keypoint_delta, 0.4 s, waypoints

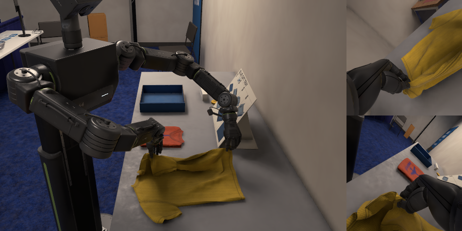R -87 728 1044, 0 100 0, -3 0 100, 0, tips 12 28 104, 18 40 105, 4 42 107, -10 39 102, -23 40 92. L 236 710 1067, 0 100 0, -14 0 99, 0, tips 12 -36 104, 18 -45 106, 2 -40 105, -11 -39 102, -23 -40 92. Base. Camera 808, 0 46 89, 100 -1 0

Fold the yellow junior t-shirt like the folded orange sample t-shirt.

R500530523499499505500499496t506539478i496478487m501485491r500500500l500500500 L499540528500499501500499501t507464476i497525487m503509494r500500500l500500500 B500500500
